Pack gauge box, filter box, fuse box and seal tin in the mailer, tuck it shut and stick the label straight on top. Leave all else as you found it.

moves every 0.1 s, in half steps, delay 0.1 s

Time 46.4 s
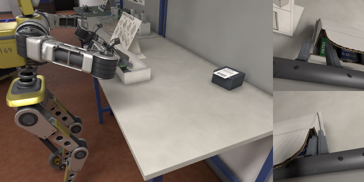C531 R493608495578554531536501407002e472571409 L465602541576557530537498407032e404571594

L474478567495500511500
L478478589495500513500e396462554
L481480587496500512500e400466542
L484484568497500510500e419476528
L490492541
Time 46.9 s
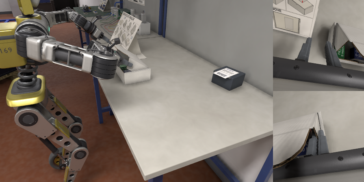C531 R493608495578555531536501407002e472571409 L458596561570566527538499407032e383563605

L497496517
hold
L500500500
hold
R500502500502500499530 L510498503497500502500
L526494509491502504500
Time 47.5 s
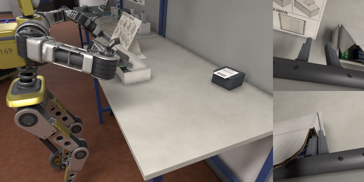C531 R493608495578554531536501407002e472572409 L457595564569567527538499407032e376561607

R493496497500500500500 L549484514486506508500
R480486492498500501500 L577474519481508511500
R468478486499500506500 L598466517482508513500
R458474483497502510500e500494497 L603466508489506515500e584476473
R454480476494500519500e500474497 L603468490503504518500e606466456
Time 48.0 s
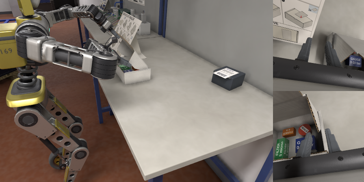C531 R489605493577556531536502407032e472571409 L474590568564576514534489406032e384559605

R451498469490500531500 L598476469518500519500
R451510459487500544500 L591490448522498517500
R449512455486500549500 L585506433516496513500
R447510457487500551500 L578520423509496509500
R450508457488500552500 L573532416502498506500
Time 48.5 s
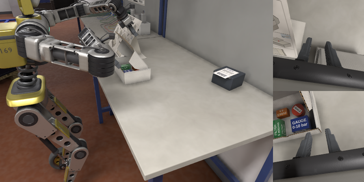C531 R475604483555580524535504406032e471566403 L501585559550584521534504406032e414552587

R454504459494500553500 L571540413498498504500
R461496462499502554500 L565544412494498502500
R468490462504502554500 L553540423493498500500
R476484466510504552500 L538530443494498499500
R482478471514506551500 L523518467497500500500
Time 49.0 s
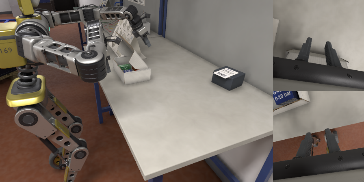C531 R464604472510598520530516406032e465564390 L519595536546587519536502407032e431555561

R488472476517506549500 L510508486
R497470482522508548500 L500502497499500498500
R507468493525512546500
R516470501527514542500
R523472508531516540500
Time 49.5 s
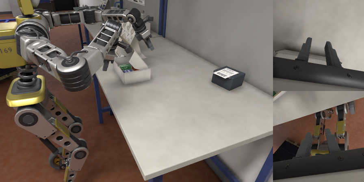C531 R462596466468587538509543410032e456564379 L522598532547587518536500407032e433556556

R528472515531518540500
R534472520531518537500
R538474527533520536500
R542476532534522535500e505512507
R544476535535522532500e507514510
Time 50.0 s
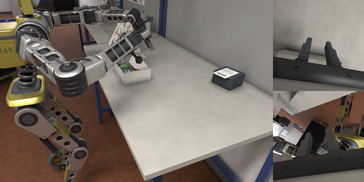C531 R470589471450555567475565428032e454568378 L522598532547587518536500407032e433556556

R548476537534524530500e506524513
R551478537533526533500
R554476538535526532500
R549480534530522525500
R537486525520516518500
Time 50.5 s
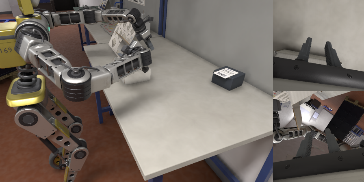C531 R484582481457514589440570461032e456574382 L522598532547587518536500407032e433556556

R522492514513510511500
R509496506
R501500502
hold
hold
hold
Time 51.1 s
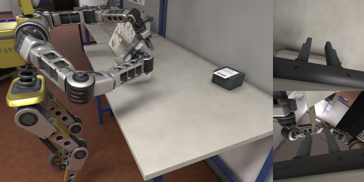C531 R490580485464500593431567473032e457578384 L522598532547587518536500407032e433556556

R503496510498500504500 L500500500500500500540
R502490523497500510500 L500500500500500500540
R501488536497500510500 L500500500500500500540
R497490541497500507500 L500500500500500500540
R493496542 L500500500500500500536
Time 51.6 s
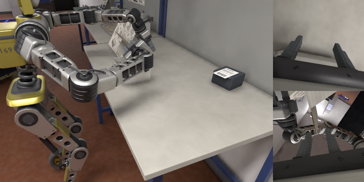C531 R490578491464500593427563472032e459578387 L522598532547587518536500407088e433556556

R487498541500500503500
R487500534
R490500527
R495500513
R498500504
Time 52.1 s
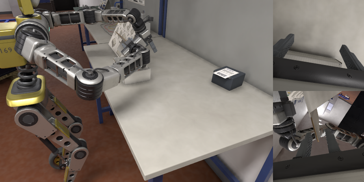C531 R487577500464500593426561472032e462580392 L522598532547587518536500407110e433556556

hold
hold
R500500500500500500468
hold
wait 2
R500502500500500497500
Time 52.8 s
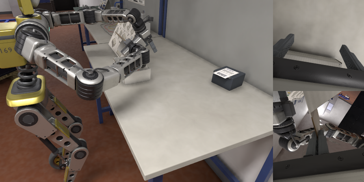C531 R487578500464500593426561472003e462580392 L522598532547587518536500407110e433556556

R496506498504500488500
R492510496507500478500
R488514494509500471500
R487518495511500467500
R487518495513500466500
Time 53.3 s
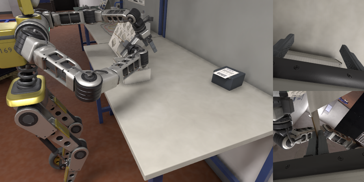C531 R485579499464500593436573475002e461581391 L522598532547587518536500407110e433556556

R487520495513500466500
R489518495512502465500
R489518495512502465500
R490518497512500465500
R490520497512500465500
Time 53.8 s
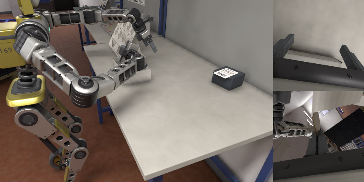C531 R481584498465500594462591486003e457586389 L522598532546587518536500407110e433556556

R490520497512500465500
R493520497512500465500
R494520499512500465500
R494522499512500465500
R494522499512500465500
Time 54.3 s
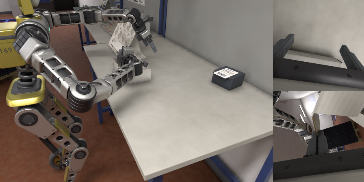C531 R479590497464500593493600497003e455590388 L522598532547587518536500407110e433556556

R497520500512500465500
R497520500512500465500e496510501
R499522498513500466500e496510501
R500520500513500466500e493514505
R501518502512502465500
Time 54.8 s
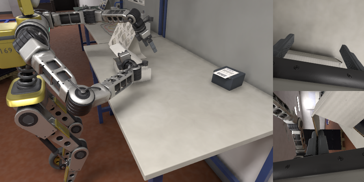C531 R478596497464500593525596510003e453594389 L522598532546587518536500407110e433556556

R501520502512502465500
R504520502512500465500 L500504500
R504518502512500465500 L497518500497500507500
R504518502511500467500 L492534496496500512500
R506518501511500467500 L487550495494500519500
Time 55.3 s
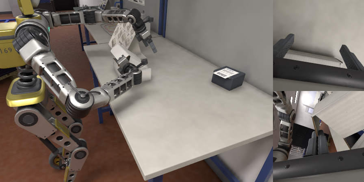C531 R479601497464500593554581521003e451598391 L522599532545588517536500407110e433557556

R507516503512500465500 L484560494492500523500
R507516503512500465500 L484562492492502520500
R507516503510500466500 L484560494494502516500
R507514503511500470500 L484552494495500511500
R507510503508500477500 L487544495497500507500
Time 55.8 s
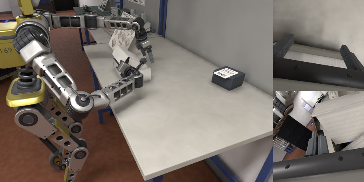C531 R480605497464500593576558529003e450603395 L518615530528595511535500406110e435563550

R498502501499502498500 L489536495499500506500
R490496497491502519500 L490530497
R489492495488500528500 L494518499498500501500
R490490497488500531500
R490490497488500528500
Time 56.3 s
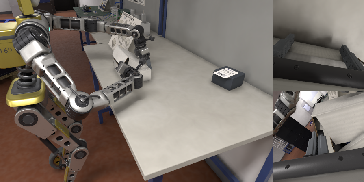C531 R480605497465500594574561528002e449602394 L515624529524597509535500406110e434568550

R493492497492500523500
R496496498494498512500
hold
R500500500
hold
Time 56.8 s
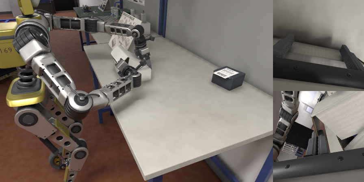C531 R478604497465500594562575523002e449600392 L515624529524597509535500406110e434568550

R500500500499500498528
hold
hold
hold
R500500500500500500500
R500494500497500510500
